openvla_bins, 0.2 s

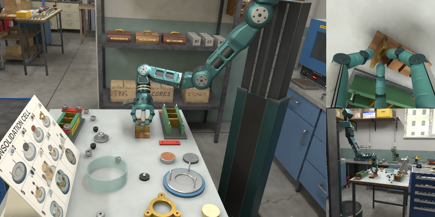R -97 73 1334, -7 91 42, -9 -42 90, 29, tips 0 -23 153, 19 11 153, -20 11 153. Base. Camera 1538, 7 -90 -42

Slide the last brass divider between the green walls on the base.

128 128 128 128 128 128 47 128 129 128 127 127 128 129 127 128 128 128 128
